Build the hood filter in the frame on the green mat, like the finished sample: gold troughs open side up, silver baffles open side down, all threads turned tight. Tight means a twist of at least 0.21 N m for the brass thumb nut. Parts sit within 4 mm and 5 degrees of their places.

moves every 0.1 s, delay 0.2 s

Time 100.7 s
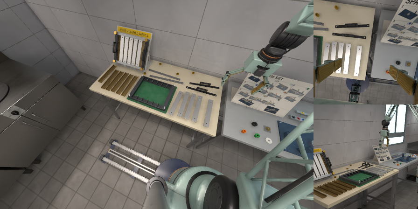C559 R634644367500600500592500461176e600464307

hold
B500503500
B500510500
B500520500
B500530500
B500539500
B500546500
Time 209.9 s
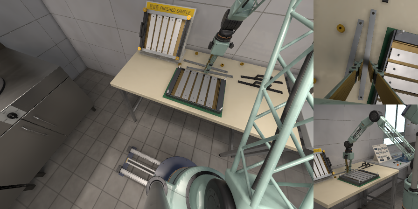C559 R601652424500600500470500404021e581486341

R488468482
R483466474
R478467465499501500500
R475472461498502500500
R473483458
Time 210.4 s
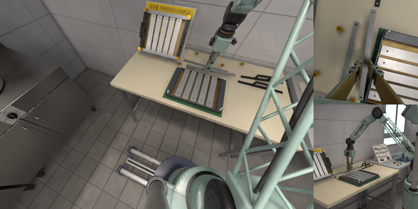C559 R595639415500600502470502405021e575472327

R471492456497501501500
R470497454498502501500
R470498454498503501500
R471498454
R471498454
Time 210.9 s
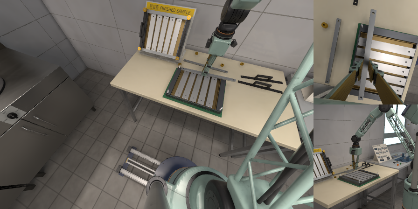C559 R580633391501600502467502406021e566459310

R470497454497501501500
R470498454497503501500
R471499455498504501500
R472499456
R475501461498501502500
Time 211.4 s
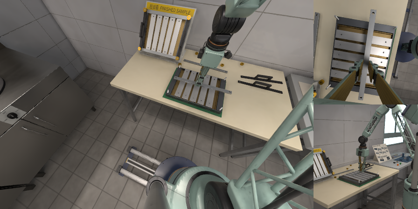C559 R564632366501600501463502407021e557450295

R480504469
R487507480
R493508489
R497507496
R499503499
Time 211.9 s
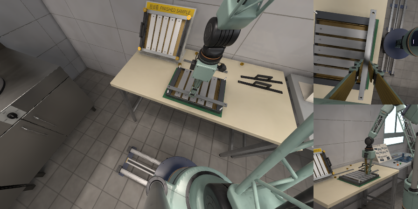C559 R554634350500600501461501408021e553447290

R500500500
hold
hold
R500500500
R500502500
R500503500
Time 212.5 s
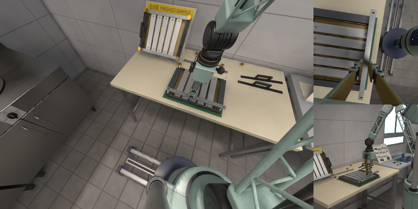C559 R553635349499600500461500408021e553448291

R500504500
R500505500
R500505500
R500505500
R500504500
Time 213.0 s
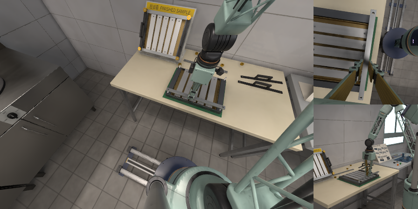C559 R553637349499600500461500408021e553449293

R500505501
R500504500
R500505500
R500505499
R500505500
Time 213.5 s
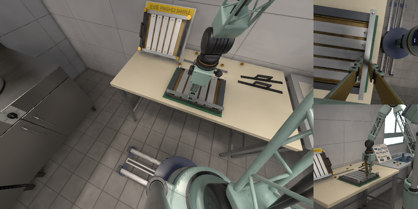C559 R553640349499600500461500408021e553450296

R500504500
R500505500
R500505500
R500504500500500500510
R500501499500500500506
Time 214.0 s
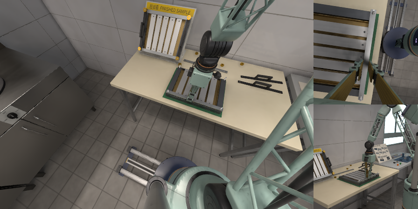C559 R553643349499600500461500408021e553452299

hold
R500500500
hold
hold
hold
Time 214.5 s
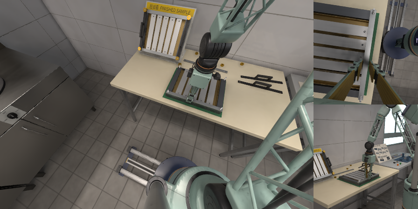C559 R553644349499600500461500408028e553452300

R501489502
R503479507500500500503
R510478521
R517485537
R522490546
R523492549
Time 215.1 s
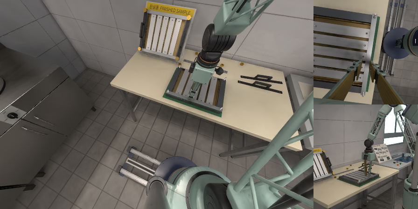C559 R556637355499600500461500408031e556450296

R524495551
R523496550501501499500
R523498550501502498500
R523500550501503498500
R524501551502502499500
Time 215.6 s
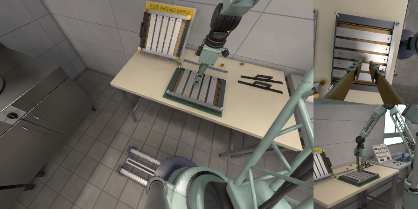C559 R568632382499600498461498408031e562458310

R524502550
R523504550
R523505550
R524507550
R524509550
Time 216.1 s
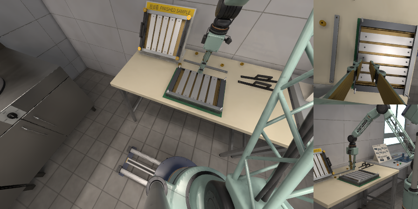C559 R581633408499600498459497409031e569470326

R523511550
R522511547
R519511541
R515512533
R510514522
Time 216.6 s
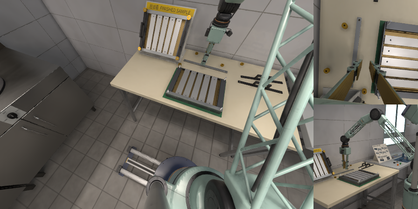C559 R593637434499600497459497409031e576486342

R505514512
R502508506
hold
hold
hold
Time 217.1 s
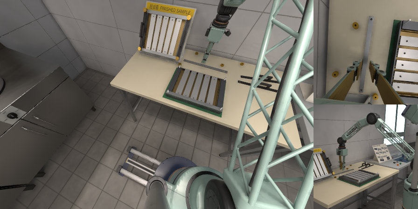C559 R597643442499600499459499409031e578492347

R500510500
R500518500
R500521501
R500516501
R500512500
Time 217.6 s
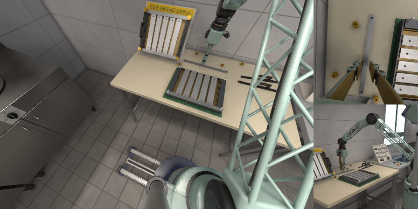C559 R596648442500600499458499409031e578495349

R500510499
hold
R500501500
hold
R500500500500500500478
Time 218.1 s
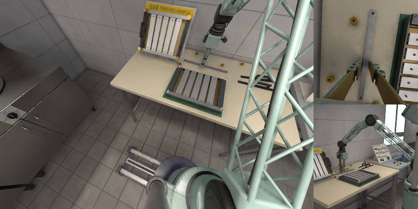C559 R597653442500600500458500409031e578496350

hold
hold
hold
hold
hold
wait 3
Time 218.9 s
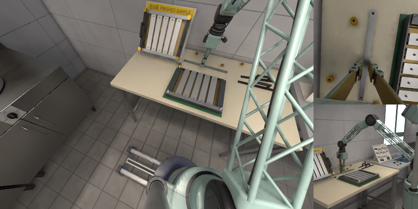C559 R597653442500600500458499409021e578496350

hold
R500489501
R500476500
R499461499
R498455496
R493453486
R487457476
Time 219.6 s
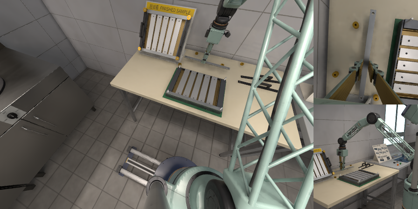C559 R596638442500600500458500409021e577489344

R482468467499499500500
R479480462499498500500
R478499460498498500500
R478514461
R482522467
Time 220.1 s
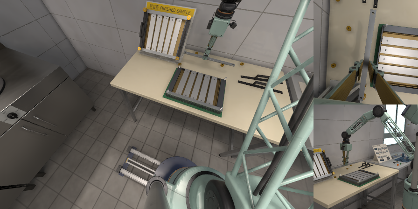C559 R587625425501600502460502408021e570472328

R485519473
R490515483
R495512491
R499508497
hold
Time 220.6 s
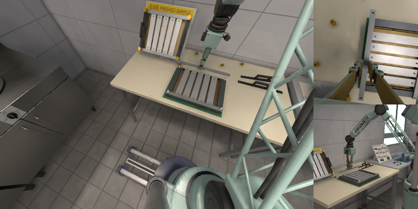C559 R580634412500600500461500408021e567470326

R500500500
hold
hold
R500501500
R499502500
R499503500
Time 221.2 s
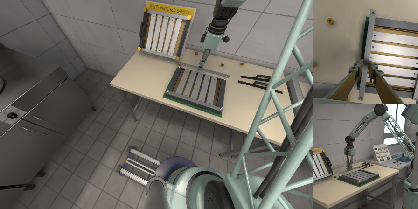C559 R580636412500600500461500408021e568470327

R500504500
R500505500
R500505500
R500504500
R500504500
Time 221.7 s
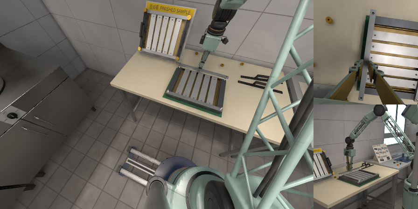C559 R580638412500600500461500408021e568472328

R500504500
R500504500
R500504500
R500505500
R500505500
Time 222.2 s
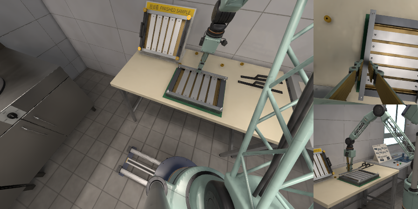C559 R580641412500600500461500408021e568473329

R500505500
R500504500
R500505500
R500504500500500500510
R500502500500500500506
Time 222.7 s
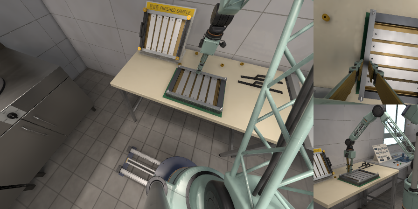C559 R580644412500600500461500408021e568474331

hold
hold
hold
hold
hold
hold
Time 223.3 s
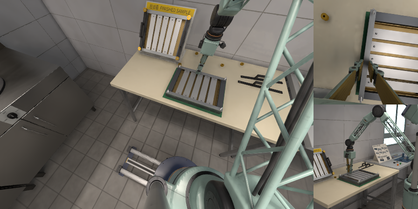C559 R580644412500600500461500408028e568474331

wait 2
R502489499
R507478498
R523476493
R540483490
R550487487
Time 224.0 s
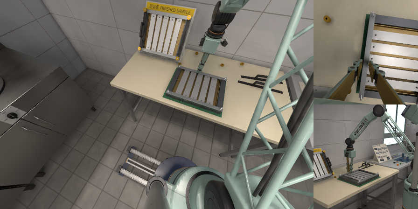C559 R582638411500600500461500408028e570471327

R552489486
R553492486
R553492486
R553493486499499499500
R553494486499498499500
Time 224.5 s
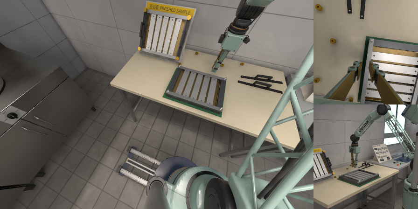C559 R609632404499600500461500408028e585468319

R553496486
R553497486500499498500
R553499486
R554500486
R554501486499499498500
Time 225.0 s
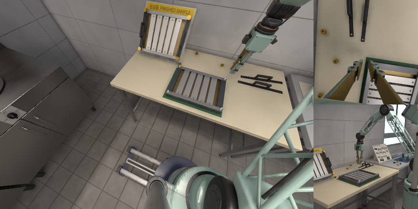C559 R638629397498600500463500407028e600469315

R553502486499497498500
R553504486
R553505486
R553506487
R550507487
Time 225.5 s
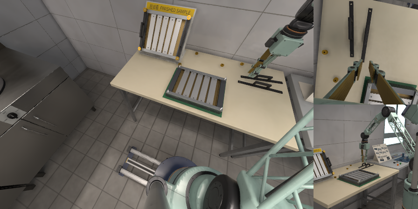C559 R666630389498600500466499406028e616474312

R544507488
R536508490
R524511494
R513512497
R504509499
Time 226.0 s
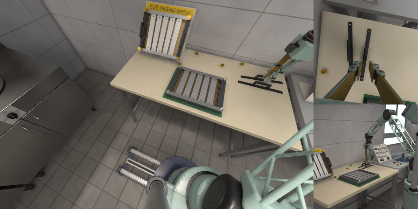C559 R690634383498600500465499406028e629481311

hold
hold
hold
R498508502
R497515504
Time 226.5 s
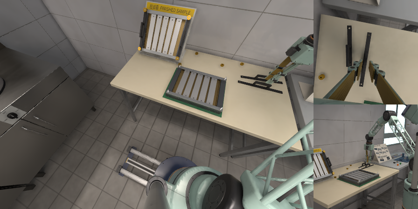C559 R692636382500600500465499406028e629482311

R498521503
R499519501
R500515500
R500510500
R500504500
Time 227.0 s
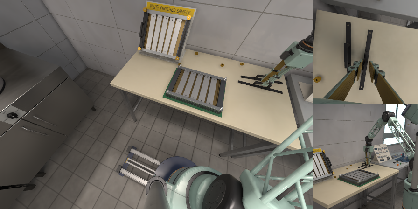C559 R691645383500600499465499406028e631486315

hold
hold
R500500500500500500472
hold
hold
hold
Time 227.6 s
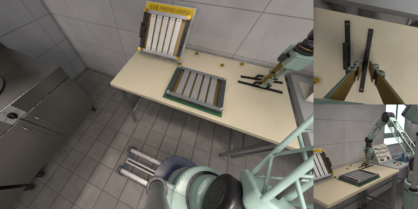C559 R691647383500600499465499406028e632487315

hold
hold
hold
hold
R495490500500498500500
R487480501500496500500
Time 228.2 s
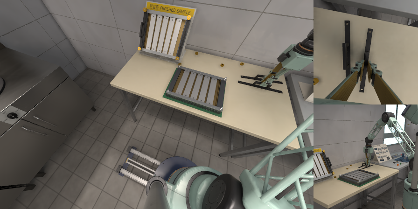C559 R691647383500600499465499406013e632487315

R474473502500493500500
R463475503500490500500
R456474503500488500500
R453473503499488501500
R451478504499487502500
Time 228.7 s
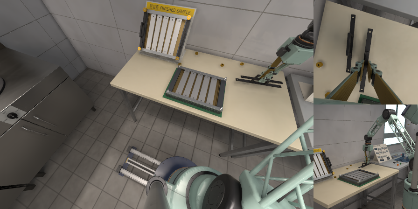C559 R676634384502600501480501402013e619475311

R449486504499486502500
R447493504499486502500
R447497504499485502500
R447499504499485502500
R446499504499485502500
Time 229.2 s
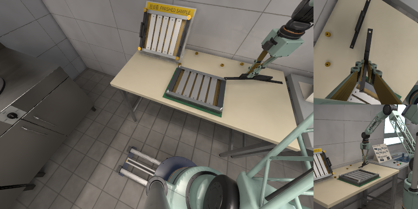C559 R648627386502600500506500400013e602466309

R445498504499485502500
R446499504500485502500
R446500504500486502500
R446499504500486502500
R446499505499485502500
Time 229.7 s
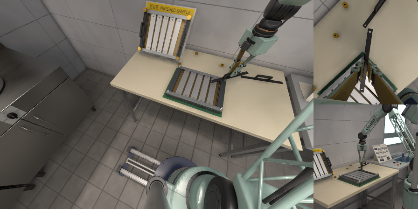C559 R619627388502600500533500406013e586461309

R446499504499485502500
R446499504500485502500
R446499505500485502500
R446499505500485502500
R446499504499485502500
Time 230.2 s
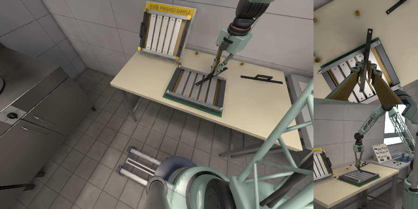C559 R590626391502600500558499418013e571458309

R446499504500486502500
R445500505500486503500
R445500504500485503500
R446500504500485502500
R447500505500485502500
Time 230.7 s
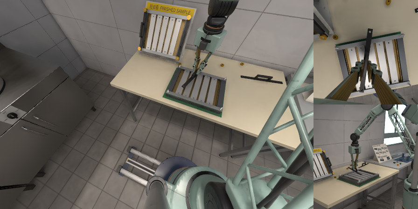C559 R561626393502600500578499437013e556458309

R449501505499486502500
R455503504499488502500
R463505503500490502500
R476507502500494502500
R487509502500496502500
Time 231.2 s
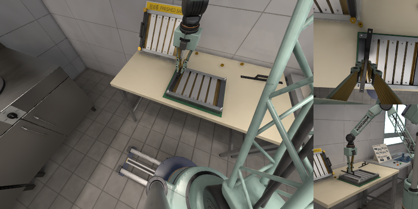C559 R536627395502600499591498458013e543459311

R495507501
R498503500
hold
hold
hold
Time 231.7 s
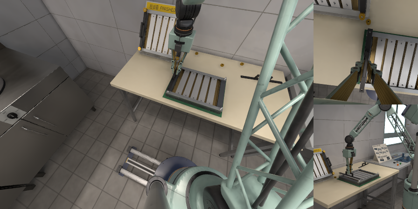C559 R532629395500600500592500461013e542460313

R500502501
R500503501
R500504501
R500505500
R500506500
R500506500
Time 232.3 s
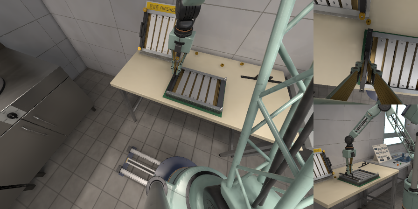C559 R532631395500600499592499461013e542461315

R500505500501500500500
R500505500
R500504500
R500505500
R500505500
